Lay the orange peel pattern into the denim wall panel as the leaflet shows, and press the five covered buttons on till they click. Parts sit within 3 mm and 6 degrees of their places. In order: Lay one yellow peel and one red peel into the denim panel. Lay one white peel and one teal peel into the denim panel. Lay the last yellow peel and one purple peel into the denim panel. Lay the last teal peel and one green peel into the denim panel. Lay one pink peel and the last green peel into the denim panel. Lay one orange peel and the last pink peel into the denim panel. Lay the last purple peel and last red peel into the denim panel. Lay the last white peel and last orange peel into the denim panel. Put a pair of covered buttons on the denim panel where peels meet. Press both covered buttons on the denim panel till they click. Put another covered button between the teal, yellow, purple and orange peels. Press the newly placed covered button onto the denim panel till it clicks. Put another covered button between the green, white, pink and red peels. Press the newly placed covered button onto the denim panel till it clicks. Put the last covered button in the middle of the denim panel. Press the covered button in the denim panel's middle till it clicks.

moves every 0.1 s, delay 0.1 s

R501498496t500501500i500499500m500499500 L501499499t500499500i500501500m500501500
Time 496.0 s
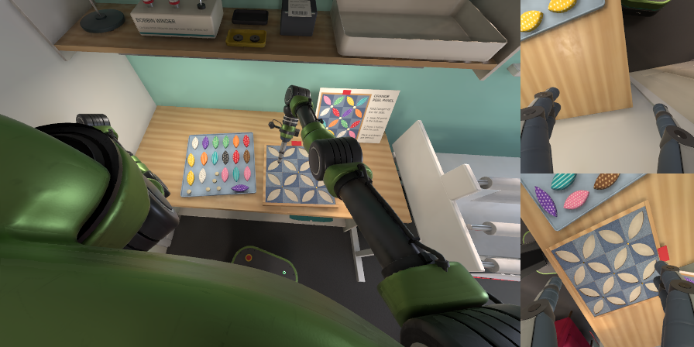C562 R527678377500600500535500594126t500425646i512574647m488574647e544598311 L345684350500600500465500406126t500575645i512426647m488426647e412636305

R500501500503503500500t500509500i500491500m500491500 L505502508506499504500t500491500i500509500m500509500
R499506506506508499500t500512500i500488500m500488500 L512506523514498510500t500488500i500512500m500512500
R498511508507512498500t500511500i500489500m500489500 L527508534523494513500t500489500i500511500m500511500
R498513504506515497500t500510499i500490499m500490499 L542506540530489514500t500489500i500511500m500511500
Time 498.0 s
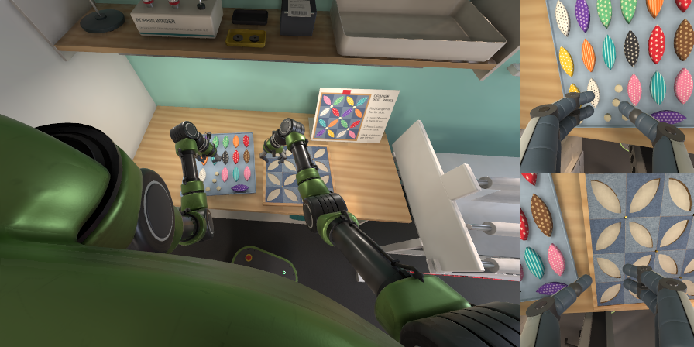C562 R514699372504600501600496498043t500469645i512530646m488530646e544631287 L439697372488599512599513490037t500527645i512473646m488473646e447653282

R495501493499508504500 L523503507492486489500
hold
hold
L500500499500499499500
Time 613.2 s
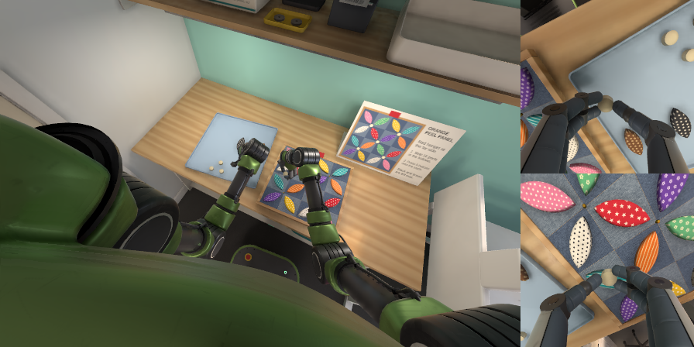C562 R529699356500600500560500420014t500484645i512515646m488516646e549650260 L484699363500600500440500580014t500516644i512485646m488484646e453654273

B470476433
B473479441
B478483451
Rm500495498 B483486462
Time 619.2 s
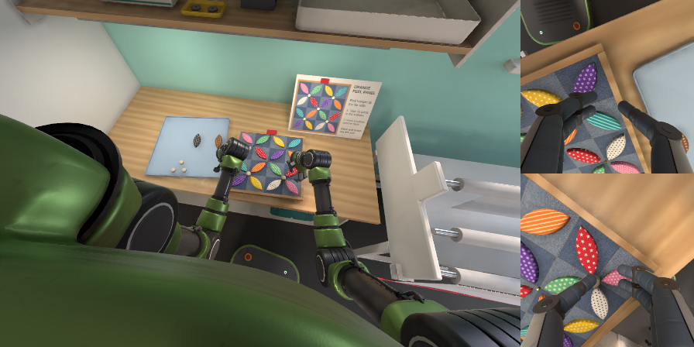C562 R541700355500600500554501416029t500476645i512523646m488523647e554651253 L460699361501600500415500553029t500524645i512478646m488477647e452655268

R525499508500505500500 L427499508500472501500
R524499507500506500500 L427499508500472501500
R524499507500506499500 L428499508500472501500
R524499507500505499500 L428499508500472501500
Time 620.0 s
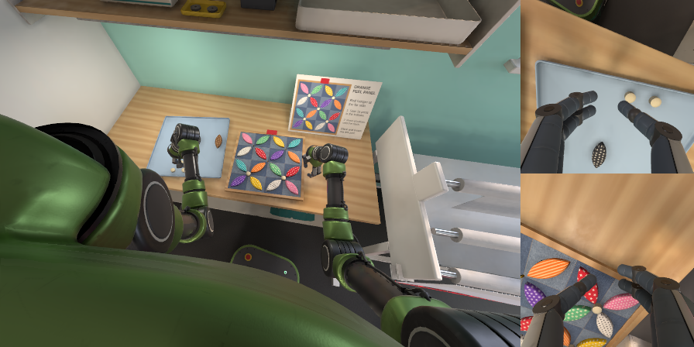C562 R558699361500600500543500410029t500476645i512523646m488523647e558649258 L408699367501600500401501487029t500524645i512478646m488477647e447653284

R522500506500505500500 L434499507500475501500
R517499505 L450498505500481501500
R511499502500502499500 L469498502499488501500
L486498500
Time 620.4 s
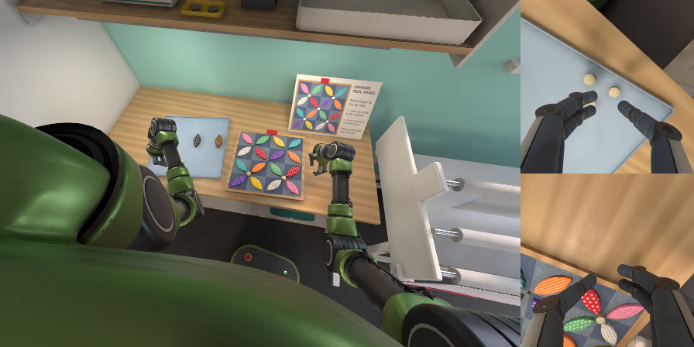C562 R565699363500600500538500407029t500476645i512523646m488523647e560648261 L387699370501600500408501460029t500524645i512478646m488477647e438648296

R502499499501501500500 L496499499500498501500
hold
hold
R500500499500500500500
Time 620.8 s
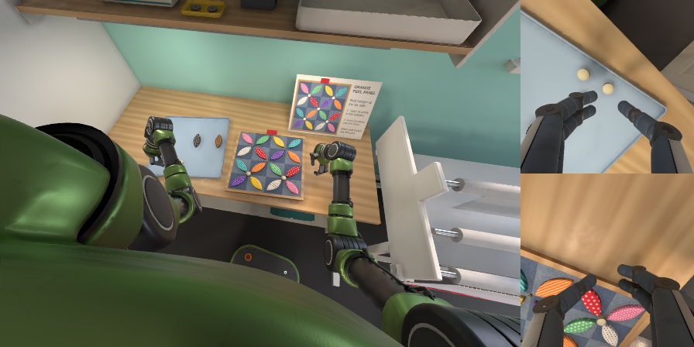C562 R566699363500600500537500407029t500476645i512523646m488523647e560648261 L385699370500600500410500457029t500524645i512478646m488477647e436647299

hold
hold
L501498499
hold
hold
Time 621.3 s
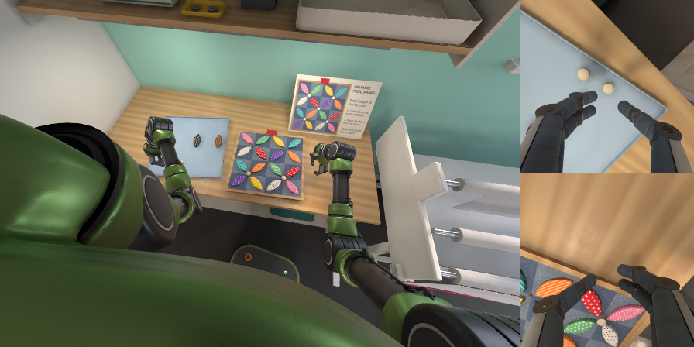C562 R566699363500600500537500407029t500476645i512523646m488523647e560648261 L385699370500600500410500457029t500524645i512478646m488477647e436647298

R501499499
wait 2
L499511497
L498524496
L498533495
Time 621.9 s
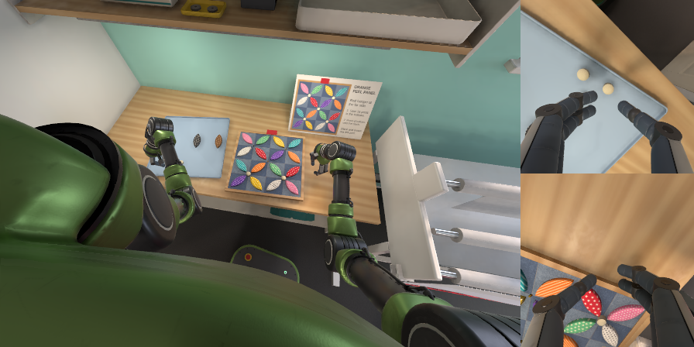C562 R566699363500600500537500407029t500476645i512523646m488523647e560648261 L385701370500600500410500457029t500524645i512478646m488477647e436647298

L499533496
L500526498
L500518499
L500509499
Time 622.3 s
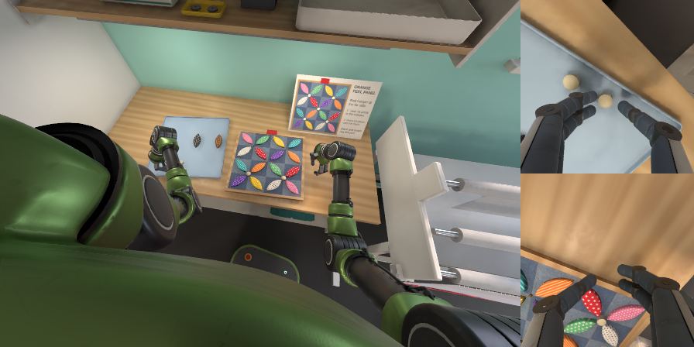C562 R566699363500600500537500407029t500476645i512523646m488523647e560648261 L384712369500600500410500457029t500524645i512478646m488477647e436647298

L501504499
hold
L501500499
hold
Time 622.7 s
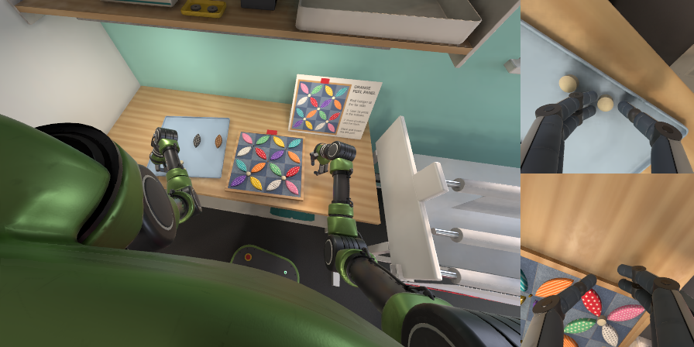C562 R566699363500600500537500407029t500476645i512523646m488523647e560648261 L384714369500600500410500457029t500524645i512478646m488477647e436647298

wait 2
Lt500496500i500504500m500506499
hold
Lt500496500i500504500m500506500
Lt500496500i500504500m500504500
Lt500496500i500504500m500503500
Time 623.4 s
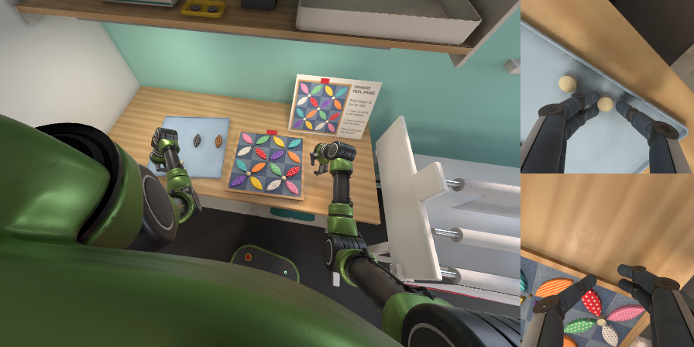C562 R566699363500600500537500407029t500476645i512523646m488523647e560648261 L384714369500600500410500457021t500520645i512481646m488482646e436647299

Lt500497499i500502499
Lt500491496i500507497m500507497
Lt500484493i500512495m500513495
L500494498t500484493i500513495m500513495
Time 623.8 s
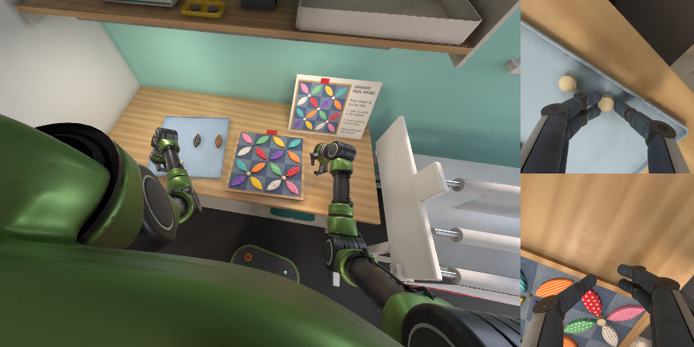C562 R566699363500600500537500407029t500476645i512523646m488523647e560648261 L384714369500600500410500457015t500517645i512484646m488485646e436647299

L500485498t500484493i500514495m500514495
L509475504504496500500
L525467514512490501500
L543465523521481500500
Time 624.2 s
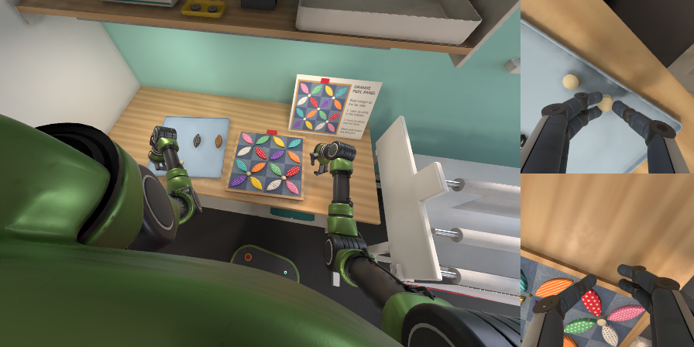C562 R566699363500600500537500407029t500476645i512523646m488523647e560648261 L385710369500600501410500456012t500515644i512485645m488486646e436647298

L558467528528474499500
L567470528532468497500
L572473526534463495500t500486494i500512495m500512495
L572475521535459493500
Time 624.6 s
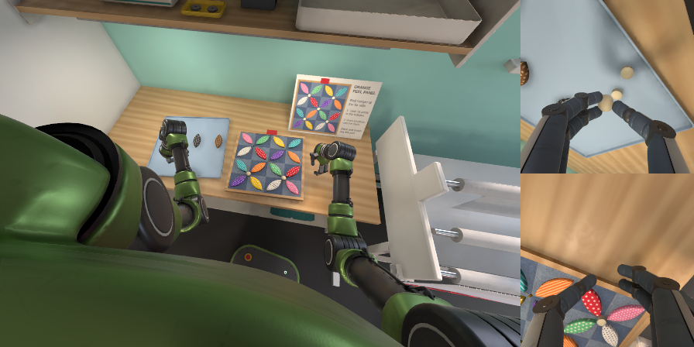C562 R566699363500600500537500407029t500476645i512523646m488523647e560648261 L402699379495595530426517435012t500515644i512485645m488486646e443651291

L570476517535455490500
L567478513533453486500i500512496
L564481511531451483500
L561487511528451480500
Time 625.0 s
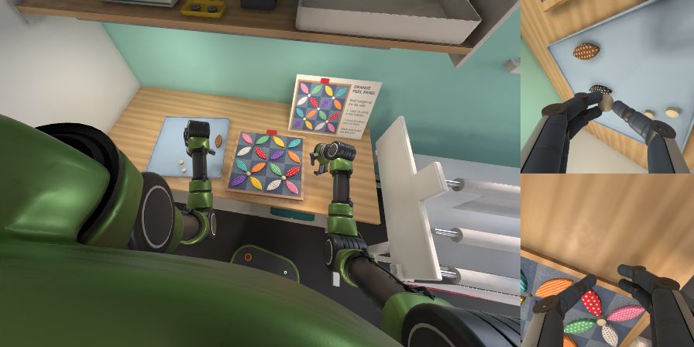C562 R566699363500600500537500407029t500476645i512523646m488523647e560648261 L426690387479576561469554422012t500515644i512485645m488486646e450653282

L560494512526450477500
L562502513522450474500
L565509515518450471500
L570515516514451469500
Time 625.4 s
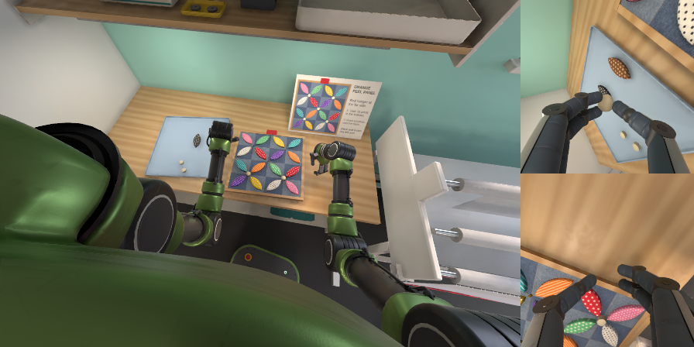C562 R566699363500600500537500407029t500476645i512523646m488523647e560648261 L447687392457564564529577443012t500515644i512485646m488486646e454653282

L573519515510453468500t500487495m500511496
L575520514506456468500
L576519512502460468500
L577517510499463468500
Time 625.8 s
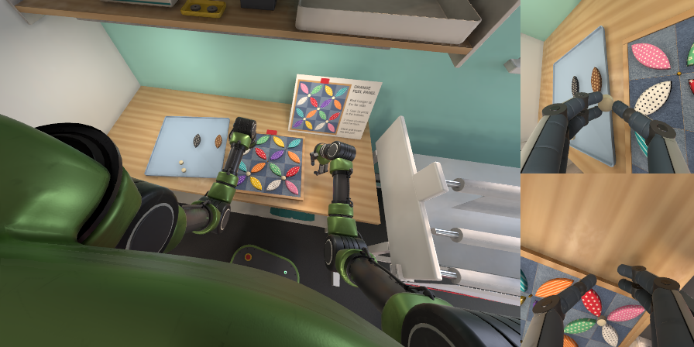C562 R566699363500600500537500407029t500476645i512523646m488523647e560648261 L472693397449573545577562486012t500515644i512485646m488486646e460650292

L577514508497465469500
L577511506495467470500
L578508505494469471500
L578504503492470472500
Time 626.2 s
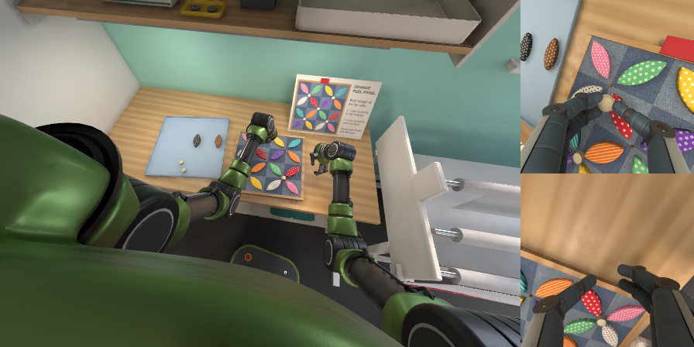C562 R566699363500600500537500407029t500476645i512523646m488523647e560648261 L499699400464591523592531523012t500515644i512485646m488486646e468645303

L578500502491471472500
L568497500491476476500
L549496499493483482500
L529496499496490489500
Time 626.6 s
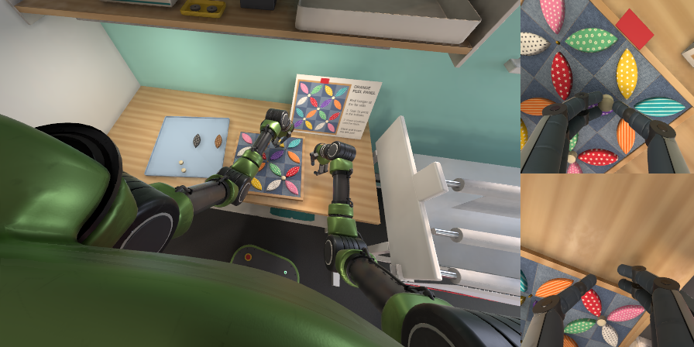C562 R566699363500600500537500407029t500476645i512523646m488523647e559648261 L526700400490599504585506553012t500515644i512485646m488486646e476638312

hold
L504499499500498497500
hold
hold
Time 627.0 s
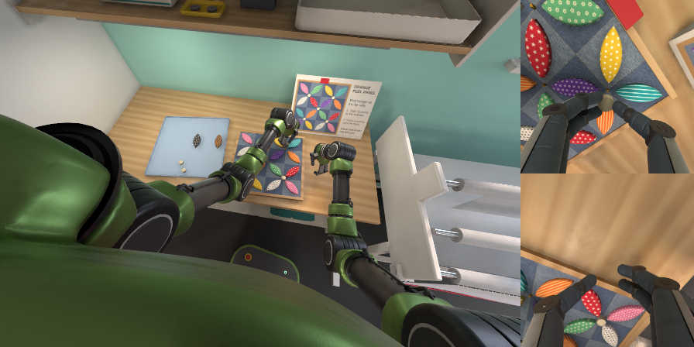C562 R566699363500600500537500407029t500476645i512523646m488523647e560648261 L534699400499600500580500560012t500515644i512485646m488486646e478636314

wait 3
L499499499
hold
hold
L500508499
L500517499500500501500
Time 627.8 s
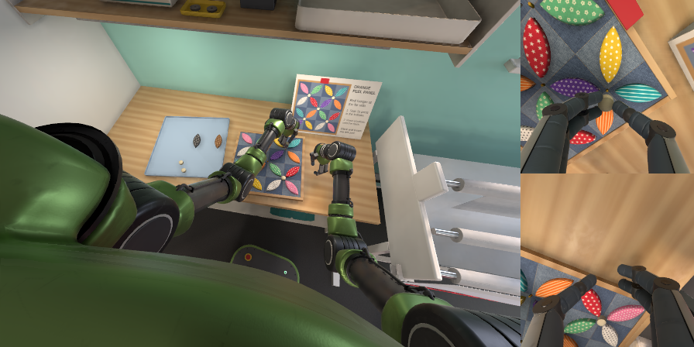C562 R566699363500600500537500407029t500476645i512523646m488523647e560648261 L534699400500600500580500560012t500515644i512485646m488486646e478636313

L500523499t500488496i500511496
L501523500
L500518500t500488495
L500512499i500510496m500510496
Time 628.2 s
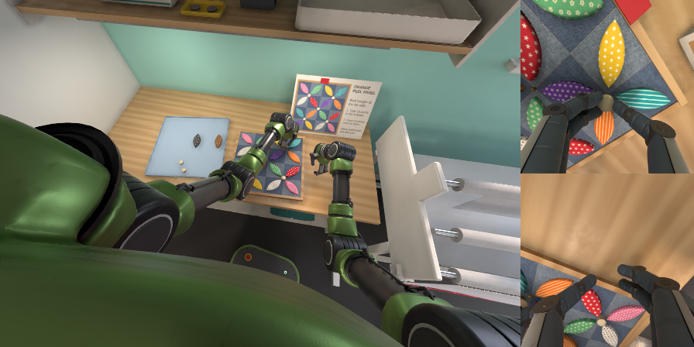C562 R566699363500600500537500407029t500476645i512523646m488523647e560648261 L534707400499600500580501560013t500516644i512486646m488487646e479635315

L499507499t500488495m500509496
Lt500489496
hold
hold
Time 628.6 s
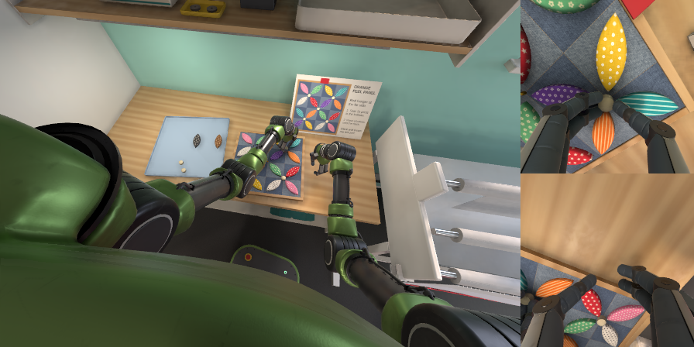C562 R566699363500600500537500407029t500476645i512523646m488523647e560648261 L534710400499600500580500560013t500516644i512486646m488487646e480634316

L500500499t500491497i500507498m500507498
L500501499t500497499i500502499m500502499
L500500499t500501500i500499500m500499500
L500498498t500502500i500498500m500498500
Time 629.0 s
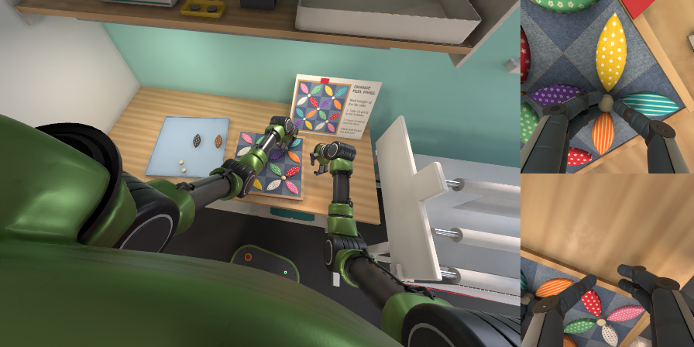C562 R566699363500600500537500407029t500476645i512523646m488523647e560648261 L534710400499600500580500560013t500516644i512485646m488486646e480634316

L500493498t500504500i500498500m500498500
L499487498t500505500i500497500m500497500
L498484498
L494486496i500497500m500496500
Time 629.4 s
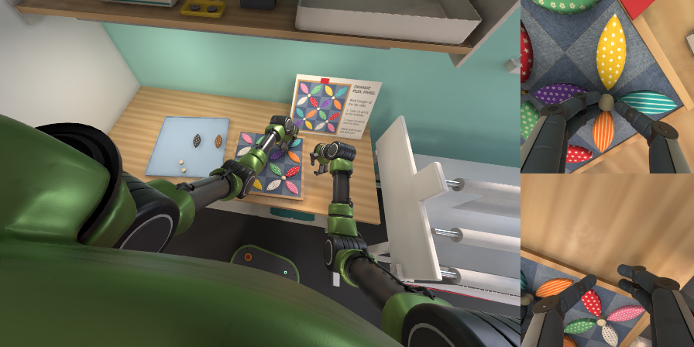C562 R566699363500600500537500407029t500476645i512523646m488523647e560648261 L534709400499600500580500560020t500520644i512482646m488483646e479635315

L488491492t500502501i500497500m500496500
L483497488
L486504489t500502501
L492509494i500499500
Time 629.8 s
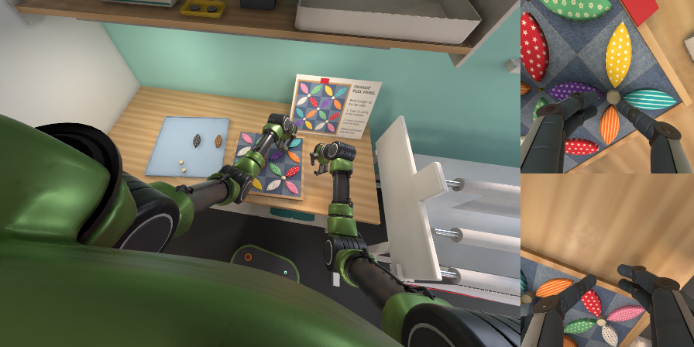C562 R566699363500600500537500407029t500476645i512523646m488523647e559648261 L531705398499600500580500560026t500523645i512479646m488479646e476638311

L497512498
L499513499
L500509499
hold
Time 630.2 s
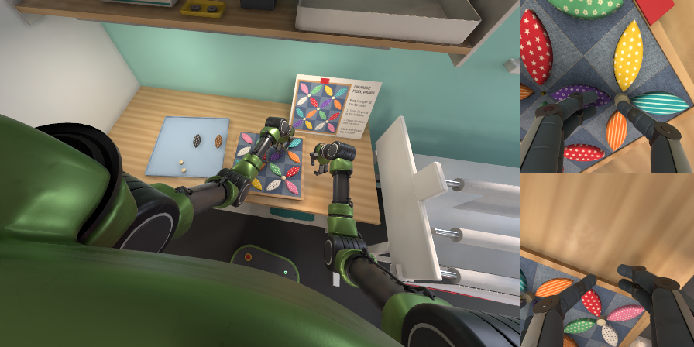C562 R566699363500600500537500407029t500476645i512523646m488523647e560648261 L529708397500600501580500560027t500522645i512478646m488478646e475639310

Lt500503501
L498505498
L498500498t500504502
L495492498499501502500
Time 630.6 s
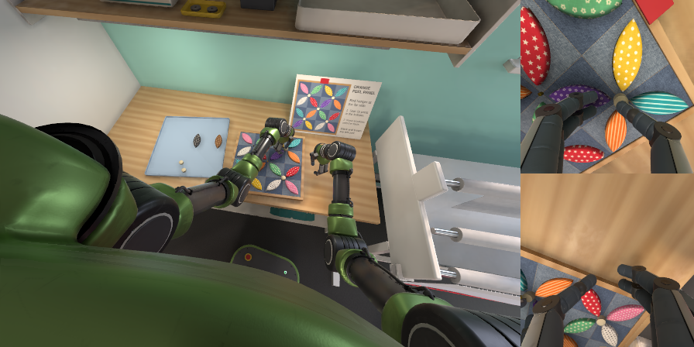C562 R566699364500600500537500407029t500476645i512523646m488523647e560648262 L530709398500600501580499560026t500521644i512478646m488478646e476639311

L480485497502507508500t500504502
L462479496505514514500
L442479493508522521500t500499499
L430481491509528525500
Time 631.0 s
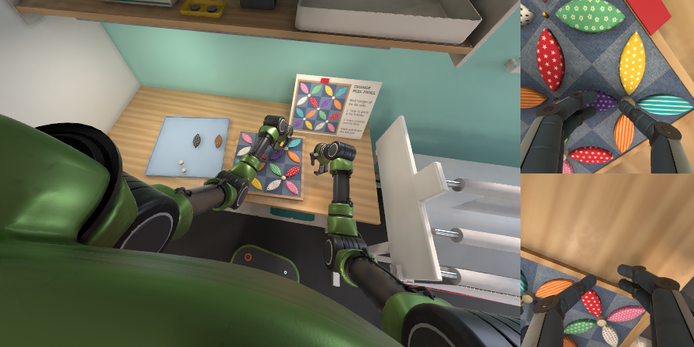C562 R566699363500600500537500407029t500476645i512523646m488523647e559648260 L523705396493600503584504554030t500525646i512478646m488478646e473641307

L423483489508532529500
L422484488507534530500
L422483487505536531500
L424482485503539532500
